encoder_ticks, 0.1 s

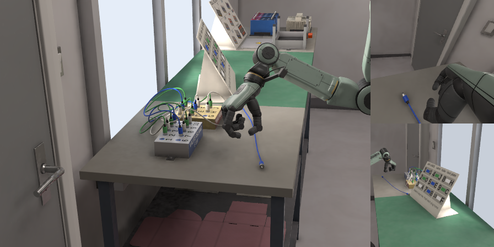R joints -3 -2 120 33 -91 -21, 465 163 68, -18 23 -96, 78 62 1, 14, tips 22 33 129, 23 80 131, 8 53 89, -13 49 79. Torso joints 733. Base. Camera 274 1637 673, 23 -91 -35, -97 -23 -4
2014,2020,3409,2422,1007,1808,14,22,33,129,23,80,131,8,53,89,-13,49,79,733,0,0,2048

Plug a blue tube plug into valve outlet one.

2053,1996,3381,2509,1011,1840,14,22,33,129,23,80,131,8,53,89,-13,49,79,733,0,0,2048
